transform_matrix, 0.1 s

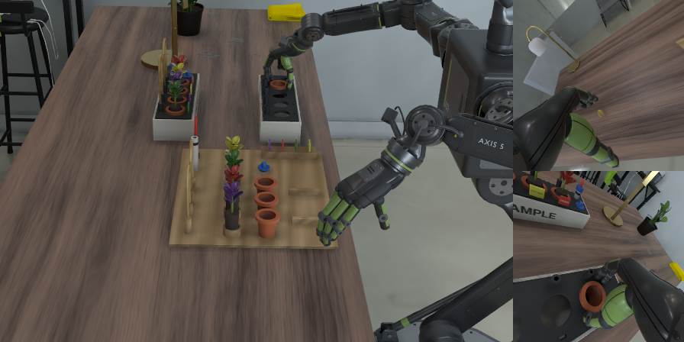R 448 -654 83, 1 1 -100, 70 -71 0, 63, tips 15 8 125, 24 86 125, 6 86 125, -10 41 64, -22 40 57. L 367 421 259, 0 0 -100, -96 -26 0, 96, tips 15 12 123, 21 -106 124, 4 -106 125, -13 -107 122, -28 -104 102. Base. Camera 576 1563 1008, -3 -87 -49, -100 1 3
right matrix: 0.710 0.704 0.006 0.448 0.704 -0.710 0.006 -0.654 0.008 0.000 -1.000 0.083; gripper: 0.063; thumb: 0.015 0.008 0.125; index: 0.024 0.086 0.125; middle: 0.006 0.086 0.125; ring: -0.010 0.041 0.064; little: -0.022 0.040 0.057
left matrix: 0.264 -0.965 0.005 0.367 -0.965 -0.264 0.000 0.421 0.001 -0.005 -1.000 0.259; gripper: 0.096; thumb: 0.015 0.012 0.123; index: 0.021 -0.106 0.124; middle: 0.004 -0.106 0.125; ring: -0.013 -0.107 0.122; little: -0.028 -0.104 0.102
base: 0.000 0.000 0.000

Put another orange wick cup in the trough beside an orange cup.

right gripper: 0.066; thumb: 0.015 0.006 0.125; index: 0.024 0.088 0.125; middle: 0.006 0.088 0.125; ring: -0.010 0.041 0.066; little: -0.021 0.040 0.059
left matrix: 0.264 -0.965 0.005 0.367 -0.965 -0.264 -0.001 0.421 0.003 -0.004 -1.000 0.259
